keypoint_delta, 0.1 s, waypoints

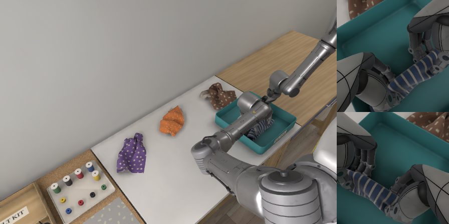R 448 948 867, 21 81 -55, -61 55 57, 9, tips 16 36 134, 24 63 134, 6 59 131, -11 56 129. L 376 951 805, 49 80 -35, 41 -57 -72, 6, tips 16 -36 134, 25 -63 134, 6 -54 134, -11 -61 131. Base. Camera 1783, -4 70 71, 100 5 0

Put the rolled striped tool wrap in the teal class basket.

R497511506504493495516486484t500508498i500499500m500503503r500504502 L496505507503494496509488486t501492498i500500500m500501500 B500500500
